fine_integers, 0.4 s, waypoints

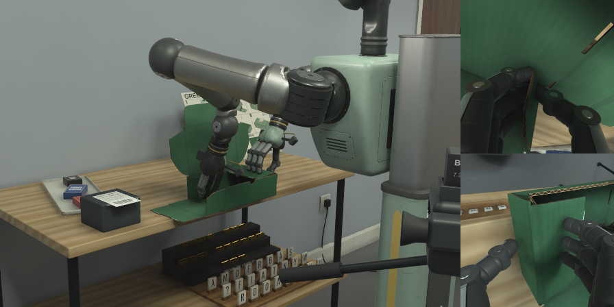R 472 -69 830, 0 44 -90, -4 90 44, 50, tips 0 -32 145, 23 37 147, 0 36 146, -23 35 146. L 522 137 786, 35 5 -93, -41 90 -11, 0, tips 0 5 143, 23 -12 145, 0 -10 146, -23 -8 147. Base. Camera -769 1263 1302, 70 -67 -22, -69 -72 1
47187,-6900,83016,-624,30490,7106,5003,0,-3210,14475,2303,3741,14687,0,3563,14582,-2303,3503,14592,52202,13729,78621,-6141,27074,-394,0,0,460,14280,2303,-1208,14515,0,-983,14645,-2303,-832,14656,0,0,0

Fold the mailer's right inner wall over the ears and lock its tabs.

47534,-6656,83109,-565,30850,5528,4895,0,-3511,14475,2303,3254,14830,0,3117,14755,-2303,3164,14661,52554,14040,78261,-6151,27075,-407,0,0,-1046,13470,2303,-1218,14712,0,348,14108,-2303,500,14053,-37,51,-1
